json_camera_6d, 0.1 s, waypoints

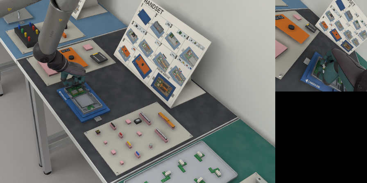R -252 -25 1465, -7 76 64, 82 -33 48, 0, tips 18 34 107, 19 54 108, 7 43 72, -10 40 64, -21 39 58. Base. Camera 979, 7 -76 -64
{"arm": {"position": [-0.252, -0.025, 1.465], "rotation": [-0.575, -0.558, 0.598, 0.815, -0.328, 0.477], "gripper": 0.000, "thumb": [0.018, 0.034, 0.107], "index": [0.019, 0.054, 0.108], "middle": [0.007, 0.043, 0.072], "ring": [-0.010, 0.040, 0.064], "little": [-0.021, 0.039, 0.058]}, "base": [0.000, 0.000, 0.000]}

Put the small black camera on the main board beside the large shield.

{"arm": {"position": [-0.253, -0.014, 1.475], "rotation": [-0.575, -0.559, 0.597, 0.815, -0.328, 0.477], "gripper": 0.000, "thumb": [0.017, 0.034, 0.105], "index": [0.019, 0.053, 0.107], "middle": [0.006, 0.043, 0.072], "ring": [-0.010, 0.040, 0.064], "little": [-0.021, 0.039, 0.057]}, "base": [0.000, 0.000, 0.000]}
